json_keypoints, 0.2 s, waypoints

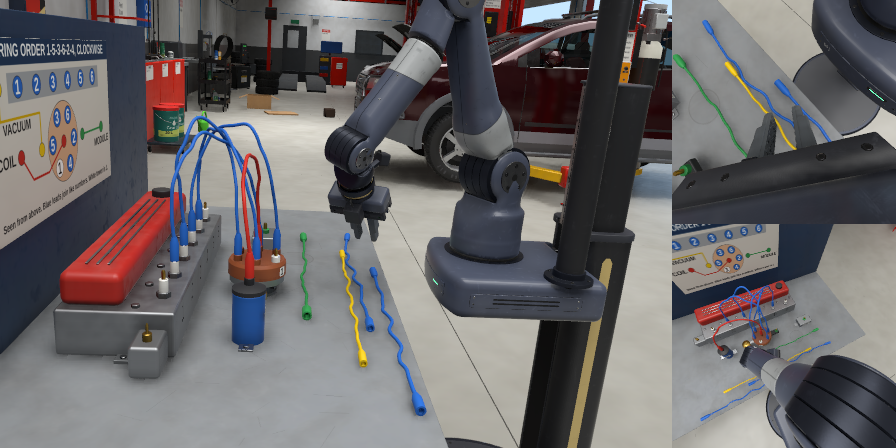R 316 34 940, -25 -51 -82, -90 43 0, 24. Base. Camera 456 1227 1293, -6 -96 -27, -100 5 6
{"arm": {"points": [345.2, 95.2, 1039.0, 335.5, 24.3, 940.2, 296.1, 43.0, 940.3]}, "base": [0.0, 0.0, 0.000]}

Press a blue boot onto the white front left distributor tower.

{"arm": {"points": [323.5, 101.5, 1009.1, 322.8, 18.4, 919.9, 280.9, 29.9, 920.0]}, "base": [0.1, 0.0, 0.000]}
